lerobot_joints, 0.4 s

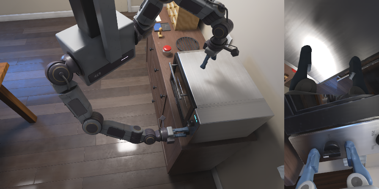R joints 34 5 120 58 0 -18 119, 497 91 893, 58 81 0, -4 3 100, 48. L joints 155 -3 -33 103 -28 -55 -7, 377 344 1122, 0 0 -100, 0 -100 0, 72. Torso joints 602. Base. Camera 606 -291 1712, -42 38 -82, 68 74 0
{"right_j1.pos": 34.3, "right_j2.pos": 5.5, "right_j3.pos": 120.2, "right_j4.pos": 57.8, "right_j5.pos": 0.4, "right_j6.pos": -17.9, "right_j7.pos": 118.8, "right_grip.pos": 66, "left_j1.pos": 155.4, "left_j2.pos": -3.2, "left_j3.pos": -33.5, "left_j4.pos": 102.7, "left_j5.pos": -28.1, "left_j6.pos": -54.7, "left_j7.pos": -6.5, "left_grip.pos": 100, "t1.pos": 601.8, "forward.pos": 0.0, "left.pos": 0.0, "turn_left.pos": 0.0}

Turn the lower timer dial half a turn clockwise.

{"right_j1.pos": 26.5, "right_j2.pos": 20.3, "right_j3.pos": 121.3, "right_j4.pos": 79.4, "right_j5.pos": -0.2, "right_j6.pos": -12.8, "right_j7.pos": 120.0, "right_grip.pos": 100, "left_j1.pos": 155.4, "left_j2.pos": -3.2, "left_j3.pos": -33.5, "left_j4.pos": 102.7, "left_j5.pos": -28.1, "left_j6.pos": -54.7, "left_j7.pos": -6.5, "left_grip.pos": 100, "t1.pos": 601.8, "forward.pos": -0.1, "left.pos": 0.2, "turn_left.pos": 0.0}
